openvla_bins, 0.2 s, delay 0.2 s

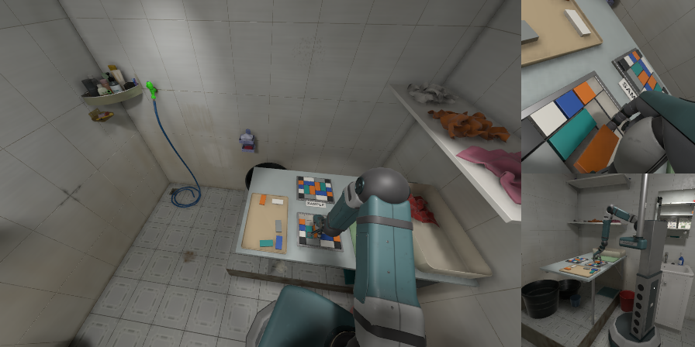R 298 300 921, 12 75 65, 2 -65 76, 44, tips 16 6 124, 15 86 125, 7 43 65. Base. Camera 1790, 0 -67 -74

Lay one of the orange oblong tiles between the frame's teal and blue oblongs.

127 132 131 131 128 126 77 128 128 128 128 128 128 128 128 128 128 128 128
